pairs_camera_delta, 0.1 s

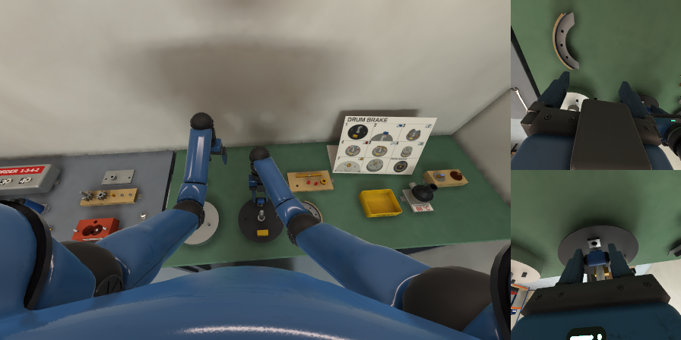R 23 128 865, 3 81 58, 100 -7 4, 45. L -187 -45 863, 0 53 85, 100 5 -3, 94. Base. Camera 1747, 0 -53 -85

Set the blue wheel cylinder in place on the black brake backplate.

R: position x=+0 y=+5 z=+8 rotation rx=+0.0 ry=-0.3 rz=+0.1 grip=-10 | L: position x=+1 y=+0 z=-1
